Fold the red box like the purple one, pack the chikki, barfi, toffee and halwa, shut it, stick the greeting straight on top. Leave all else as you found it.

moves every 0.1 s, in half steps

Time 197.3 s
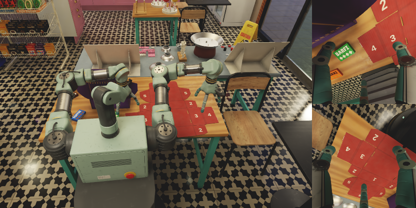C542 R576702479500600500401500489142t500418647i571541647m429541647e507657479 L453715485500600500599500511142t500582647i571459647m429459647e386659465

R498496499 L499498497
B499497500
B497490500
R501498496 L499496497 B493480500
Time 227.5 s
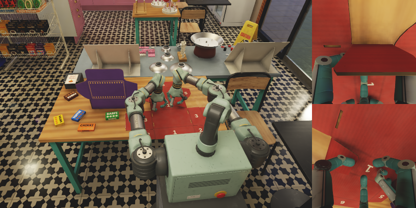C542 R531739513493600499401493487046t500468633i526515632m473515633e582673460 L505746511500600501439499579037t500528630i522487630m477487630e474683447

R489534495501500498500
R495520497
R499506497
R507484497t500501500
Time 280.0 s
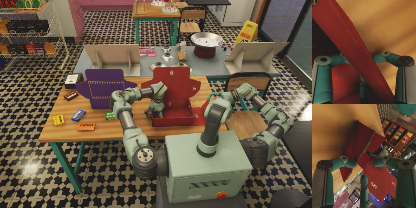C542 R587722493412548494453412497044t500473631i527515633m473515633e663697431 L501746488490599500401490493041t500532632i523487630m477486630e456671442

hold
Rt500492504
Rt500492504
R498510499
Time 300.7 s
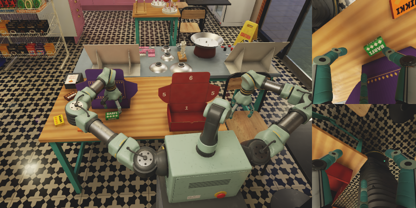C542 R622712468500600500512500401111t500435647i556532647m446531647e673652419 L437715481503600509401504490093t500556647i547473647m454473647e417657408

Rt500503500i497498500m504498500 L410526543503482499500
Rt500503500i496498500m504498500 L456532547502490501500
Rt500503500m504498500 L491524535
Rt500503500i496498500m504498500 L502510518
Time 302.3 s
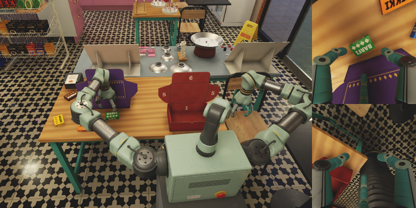C542 R623712468500600499512499401074t500452647i539522647m463521647e673652419 L429720489503600510401504484093t500554647i547473647m453473647e420661413

Rt500505500i495498500m505498500
Rt500505500i495497500m505498500
Rt500505500i495497500m505497500
Rt500505500i495497500m505497500
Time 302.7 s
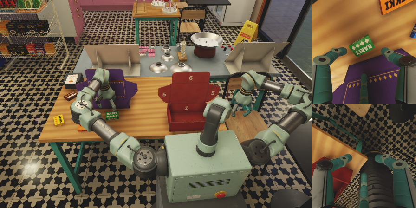C542 R623712468500600499512499401060t500459647i532519647m470518647e674652419 L429720489503600510401504484093t500554647i547473647m453473647e420661413

Rt500506500i495497500m505497500
Rt500506500i495497500m505497500
Rt500506500i495497500m505497500
Rt500506500i495497500m505497500
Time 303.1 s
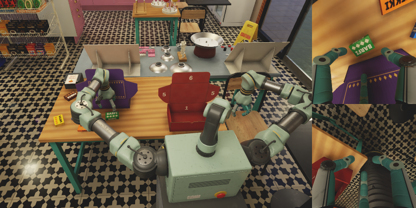C542 R623712468500600499512499401047t500466647i527516647m475515647e674652419 L429720489503600510401504484093t500554647i547473647m453473647e420661413

Rt500506500i495497500m505497500
Rt500506500i495497500m505497500
Rt500506500i495497500m505497500
Rt500506500i495497500m505497500
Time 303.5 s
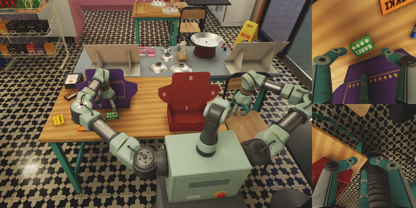C542 R623712468500600499512499401032t500474647i521512647m482511647e674652419 L429720489503600510401504484093t500554647i547473647m453473647e420661413

Rt500506500i495497500m505497500
Rt500506500i495497500m505497500
Rt500506500i495497500m505497500
Rt500506500i495497500m505497500
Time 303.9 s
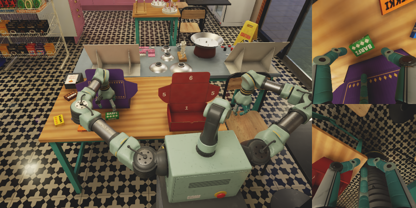C542 R623712468500600499512499401018t500482647i515509647m487508647e674652419 L429720489503600510401504484093t500554647i547473647m453473647e420661413

Rt500506500i495497500m505497500
Rt500506499i495497499m503498499
Rt500502499i498499499
Rt500504498i494496497m506496497
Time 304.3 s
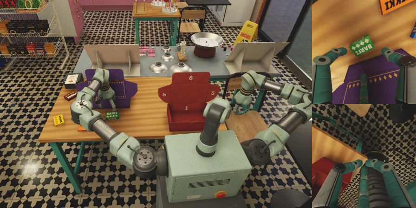C542 R623712468500600499512499401007t500488646i510506646m491505646e674652419 L429720489503600510401504484093t500554647i547473647m453473647e420661413

Rt500501500i498499499m502499499 L499508494i498501500m502501500
Rt500504498i495497497m505497497 L497524493497498501500t500495500i494503500m506504500
Rt500506497i492495495m508496495 L495546489494498501500t500497500i497502500m503502500e505518513
Rt500507497i491495495m509495495 L494562491492498502500i497502500m503502500e510522517
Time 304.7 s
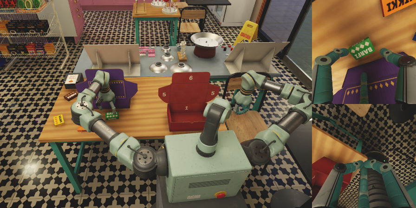C542 R623712468500600499512499401000t500491645i507503644m494503644e674652419 L428726488502600507401503483085t500551647i543475647m457475647e420663413

Rt500502499i496498498m504498498 L496574492t500493499i492505499m508505499
Rt500499501i499500500m501500500 L498578496t500499500i500500499m500500499
L501568498499500502500i502498500m498499500
L500548500i504497500
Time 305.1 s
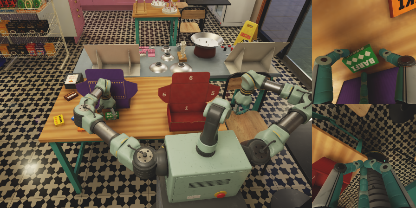C542 R623712468500600499512499401001t500490646i507504645m494503645e674652419 L428739488501600505402502483082t500550647i542476646m458476646e420669415

Rt500498501i502502501m498502501 L501526498
R501498498t500502499i498500499m502499499
Rt500505498i494497497m507497497
Rt500508496i491495494m510495494 L501498498
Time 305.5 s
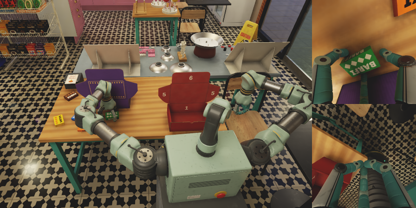C542 R623712468500600500512499401000t500492645i507503645m494503645e674652419 L428742488501600505401502483084t500550647i543475646m457475647e420670415

Rt500506497i491495495
Rt500498502i502502502m497502502 Lt500499499i499501500m501500500
Rt500498502m497502502 Lt500495499i496503500m504502500
Lt500495500
Lt500495500i495502500m504503500
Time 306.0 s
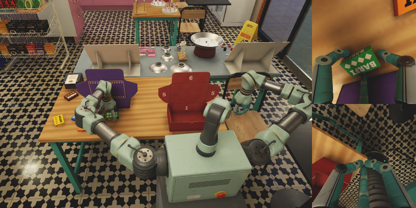C542 R623712468500600499512499401004t500490647i508505646m492504647e674652419 L428742488501600505401502483076t500545646i540477646m460477647e421670415

Lt500495500i496502500m504503500
Lt500495500i496502500m504503500
Lt500495500i496502500m504502500
Lt500495500i496502500m505502500
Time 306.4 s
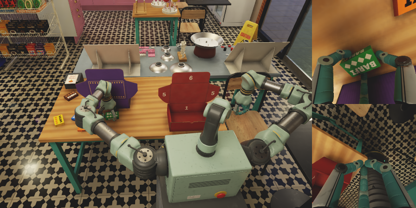C542 R623712468500600499512499401004t500490647i509505646m492505647e674652419 L428742488501600505401502483066t500540646i536479646m464480647e421670415

Lt500495500i496502500m505502500
Lt500495500i496502500m504503500
Lt500499500i499501500m502501500
Lt500496499i494504499m506504498
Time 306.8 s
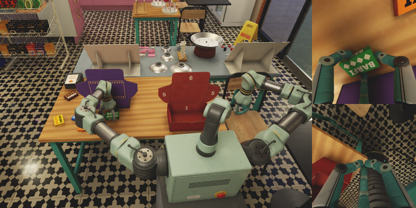C542 R623712468500600499512499401004t500490647i509505646m492505647e673652419 L428742488501600505401502483062t500537647i535480646m466481647e421670415

Lt500493498i489506498m511506497
Lt500492498i488507497m512506497
hold
L499484497i489506497
L499464497
